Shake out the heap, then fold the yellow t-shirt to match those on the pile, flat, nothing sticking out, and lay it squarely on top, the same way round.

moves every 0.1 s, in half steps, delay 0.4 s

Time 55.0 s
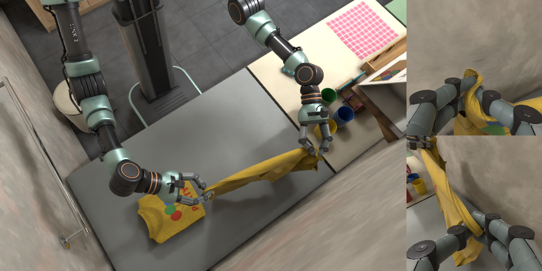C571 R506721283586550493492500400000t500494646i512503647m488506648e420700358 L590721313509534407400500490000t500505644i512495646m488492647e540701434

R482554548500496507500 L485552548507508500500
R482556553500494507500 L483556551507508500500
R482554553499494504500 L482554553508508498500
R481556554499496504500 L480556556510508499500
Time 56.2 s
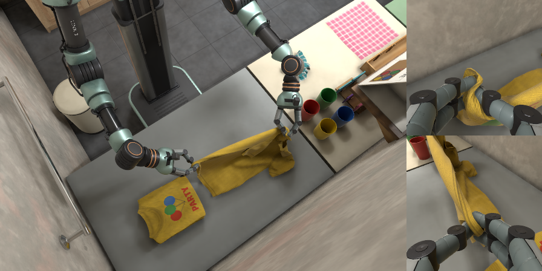C571 R496756313579561502503500400000t500494646i512503647m488506648e410713379 L580757342495550413400501506000t500505644i512495646m488492647e536712455

R480546559501494506500 L479546561509508501500
R479544558501494506500 L480544556509508501500
R479542553500496507500 L482540553507506500500
R480540552500496507500 L482540553508506498500
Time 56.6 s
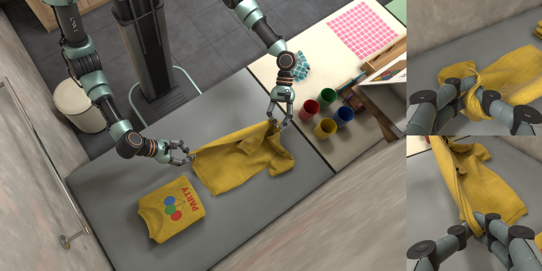C571 R491767325576565504505500400000t500494646i512503647m488506648e406716389 L576768354491554417401501512000t500505644i512495646m488492647e534715463

R484536549498496506500 L484536549508508498500
R484532547498494506500 L485532545508510498500
R483530544500492507500 L483530544508508498500
R484528542500492507500 L484528542508508498500
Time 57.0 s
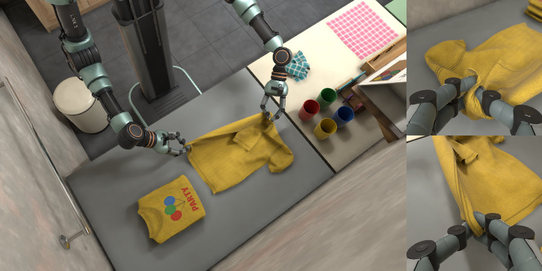C571 R488777336573568506509500400000t500494646i512503647m488506648e404717397 L572777366487559420401500516000t500505644i512495646m488492647e533716470

R485526541500494507500 L485526541508508498500
R485526541498494506500 L487524542508510498500
R486524539498492506500 L485524541508510498500
R486522539499492509500 L486522539508510498500
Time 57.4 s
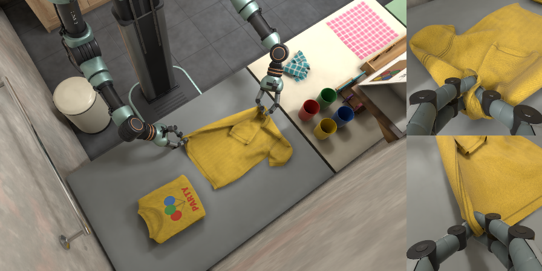C571 R484784346569572509513500401000t500494646i512503647m488506648e403718404 L569784375483564425402500522000t500505644i512495646m488492647e532716476

R487518534499492509500 L487520537508508498500
R492510523 L492510523
R495504511 L496504509503502499500
hold
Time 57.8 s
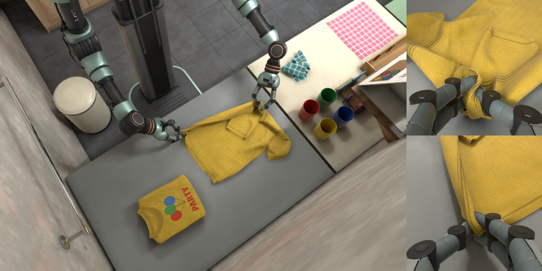C571 R482790354565575512518500402000t500494646i512503647m488506648e403718409 L566790383479568430404500528000t500505644i512495646m488492647e532716479

hold
L499498502
hold
R500498500
